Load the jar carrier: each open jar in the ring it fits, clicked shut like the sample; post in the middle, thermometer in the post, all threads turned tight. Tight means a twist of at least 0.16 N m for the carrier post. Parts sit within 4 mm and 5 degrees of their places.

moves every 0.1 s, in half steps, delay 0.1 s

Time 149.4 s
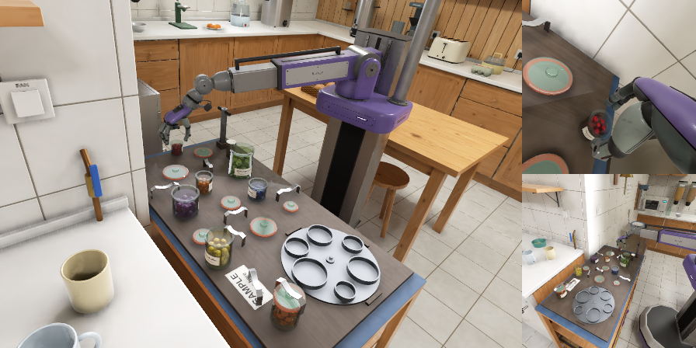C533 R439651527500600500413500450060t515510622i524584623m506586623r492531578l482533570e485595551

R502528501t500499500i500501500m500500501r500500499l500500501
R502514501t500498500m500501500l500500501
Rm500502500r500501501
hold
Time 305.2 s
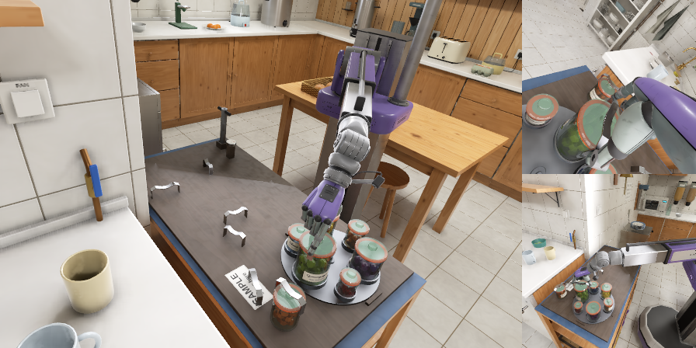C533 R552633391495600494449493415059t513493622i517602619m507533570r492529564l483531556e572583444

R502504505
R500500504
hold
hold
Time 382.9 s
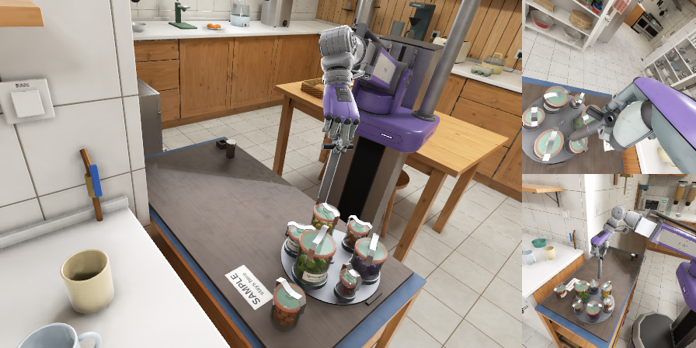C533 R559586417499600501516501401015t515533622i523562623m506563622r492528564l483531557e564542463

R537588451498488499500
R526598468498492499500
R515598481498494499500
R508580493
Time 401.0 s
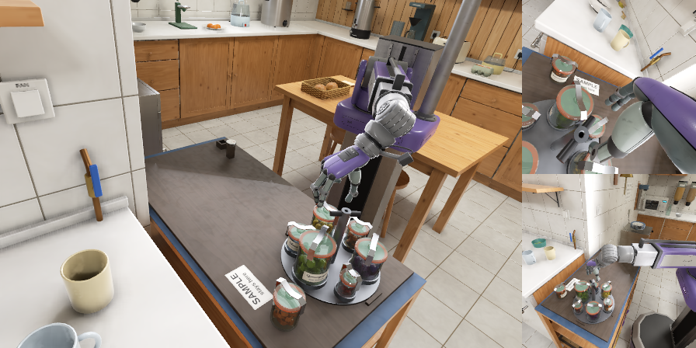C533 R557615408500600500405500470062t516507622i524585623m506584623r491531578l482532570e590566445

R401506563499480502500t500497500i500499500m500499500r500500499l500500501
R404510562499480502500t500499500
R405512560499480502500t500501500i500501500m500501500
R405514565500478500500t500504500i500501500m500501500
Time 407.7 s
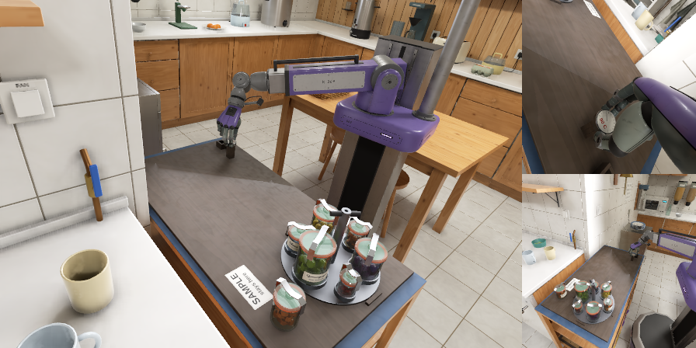C533 R490648533500600500467500405033t515521622i524569623m506569622r492529571l484530561e521593559

R502420501
R506412481r500500496l500501498
R515424447
R524440418
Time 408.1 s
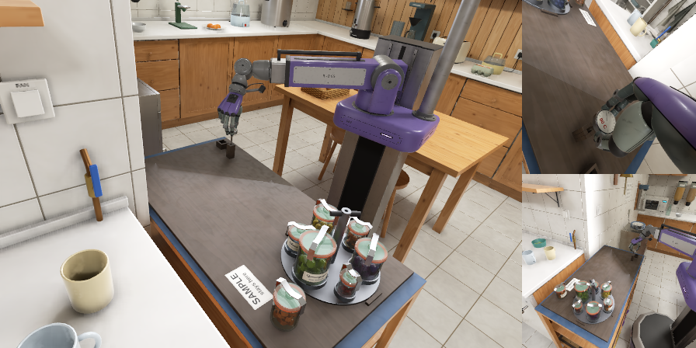C533 R491634532499600500467500406033t515521622i524568623m506569622r492528567l483530558e522582558

R527456400r500500497
R531468393
R531472393
R531474391
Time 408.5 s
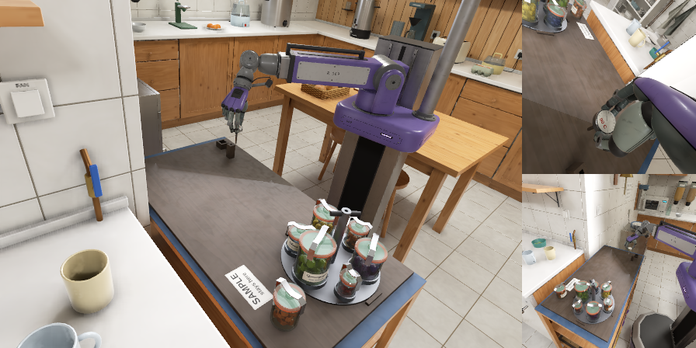C533 R496624513500600501467501405033t515521622i524569623m506569622r492528565l483531557e527574542

R531476391
R532476389
R534476390
R540476393
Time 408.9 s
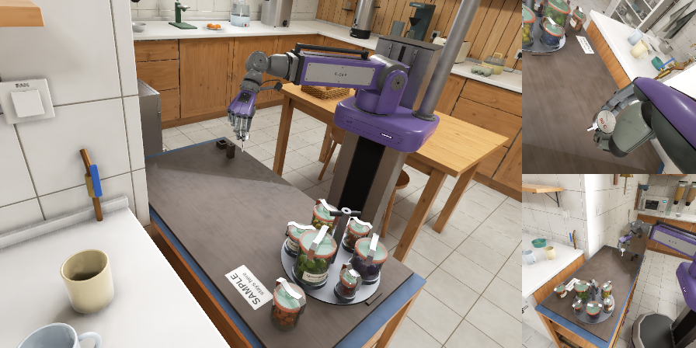C533 R503619490500600501467501405033t515521622i524569623m506569622r492528565l483531557e532570524

R542478396
R546476398
R550476400
R555474402
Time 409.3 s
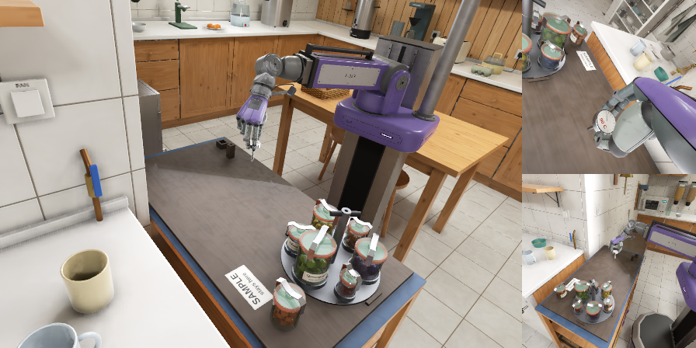C533 R511614467500600501467501405033t515521622i524568623m506569622r492528565l483531557e539566506

R561476404
R565474409
R568474412
R574474415
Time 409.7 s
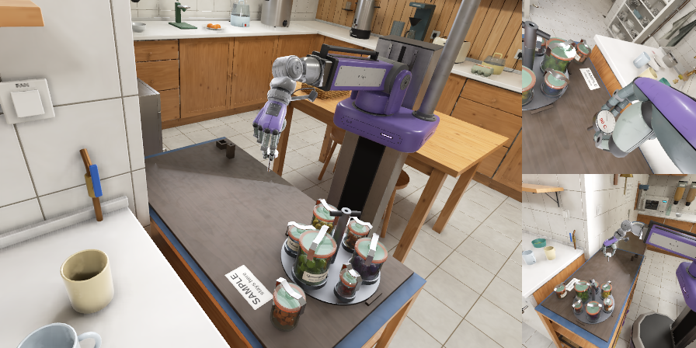C533 R524609447499600501467500406033t515521622i524568623m506569622r492528565l483531557e549562490

R577474421t503517496i498490499l501500500
R580474424
R582474425
R584476426
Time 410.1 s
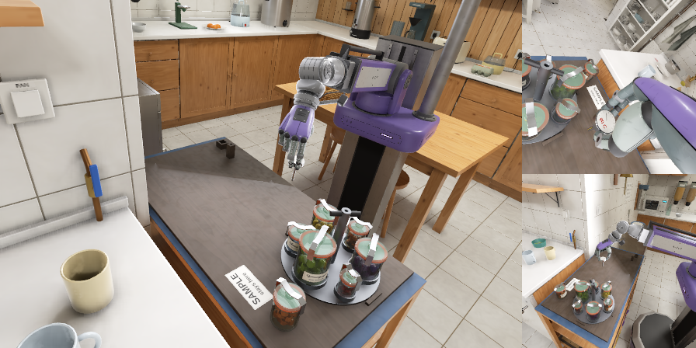C533 R540604430499600501467500406033t516521622i524569623m506569622r492528564l483531556e561558476

R584478426
R582482430
R580486431
R568496443
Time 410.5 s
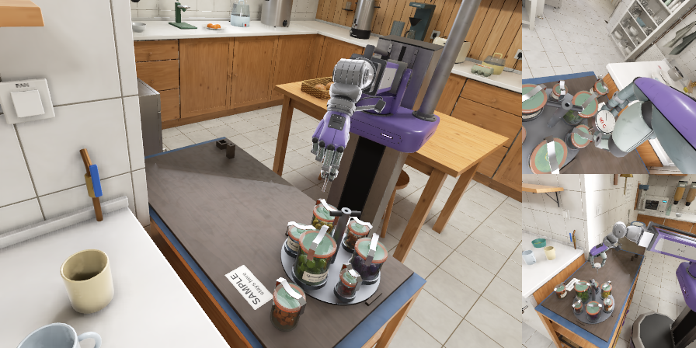C533 R557600414499600500467500405033t516521622i524569624m506569622r492528564l483531556e575554463

R547506460
R526510481
R510506493t501516496
hold
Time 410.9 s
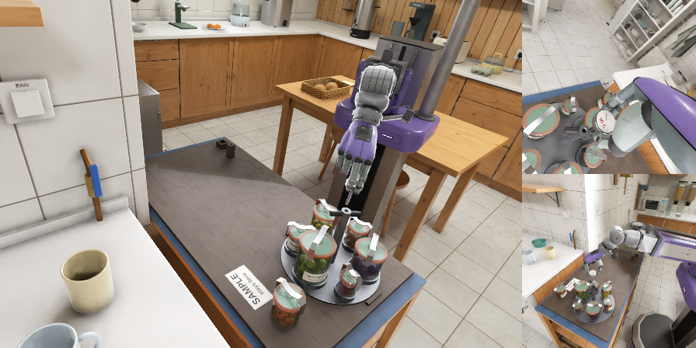C533 R568600404499600500467500405033t516521622i524569624m506569622r492528564l483531556e583555454

hold
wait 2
R498498504
R498496505
R498496505
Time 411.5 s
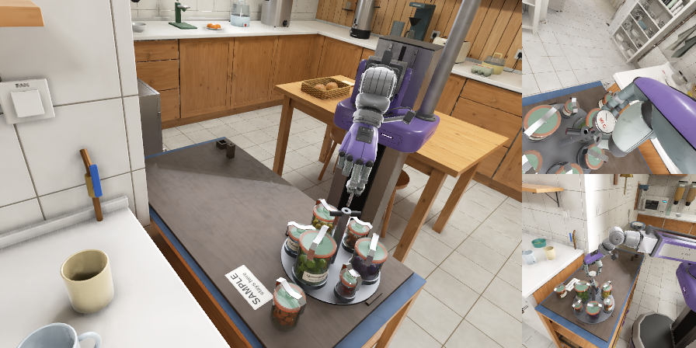C533 R569601404500600500467500405033t516521622i524569624m506569622r492528564l483531556e584555454

hold
R498498504t500516496
hold
hold
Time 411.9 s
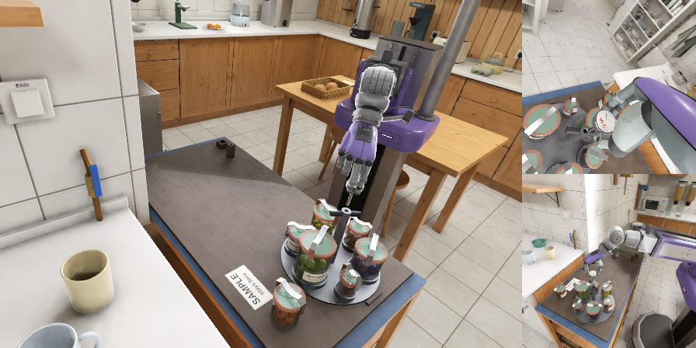C533 R568600404500600500467500405033t516521622i524569624m506569622r492528564l483531556e583555455

R499508502
R497518501
R497522501
R499520502
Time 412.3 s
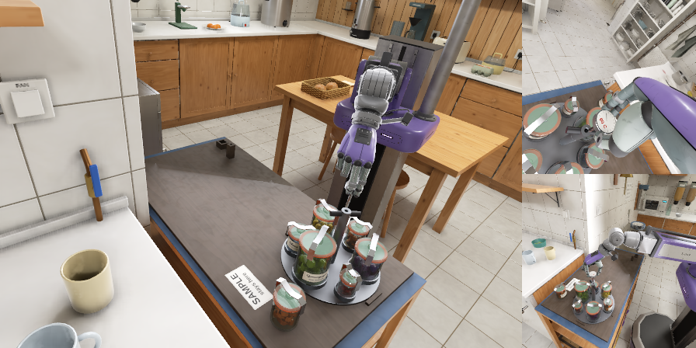C533 R568603404500600500467500405033t515521622i524569624m506569623r492528564l483531556e583556455

hold
R499502502
hold
hold
R498514504
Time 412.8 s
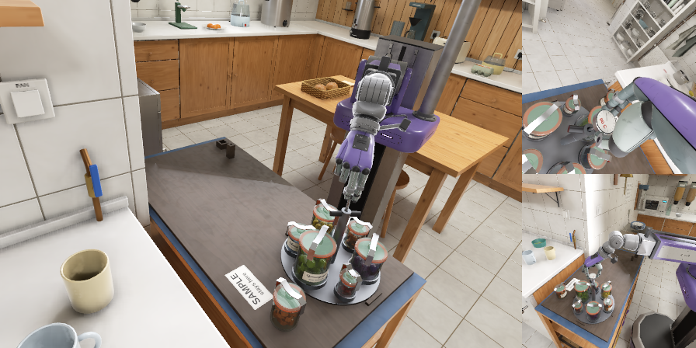C533 R568606404500600500467500405033t515521622i524569624m506569623r492528564l483531556e583559455

R498532504
R498544504
R499546502
R501538503
